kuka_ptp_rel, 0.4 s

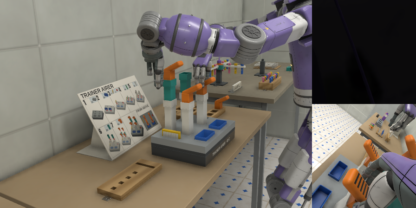R joints 85 31 -78 114 66 -60 11, 401 55 269, 2 1 -100, 34 94 2, 45, tips 15 17 124, 24 76 126, 7 77 126, -10 40 63. L joints 84 48 -39 53 95 -100 -78, 531 366 332, 0 0 -100, -19 98 0, 20, tips 15 -29 124, 23 -64 126, 6 -64 125, -10 -40 66. Torso joints 498. Base. Camera 299 1413 563, 22 -94 -27, -98 -22 -4

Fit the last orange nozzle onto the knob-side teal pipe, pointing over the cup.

R: PTP_REL {A1 1.74, A2 -0.08, A3 1.29, A4 0.71, A5 1.96, A6 -1.71, A7 0.53}
R: GRIP(45.1)
L: GRIP(20.5)
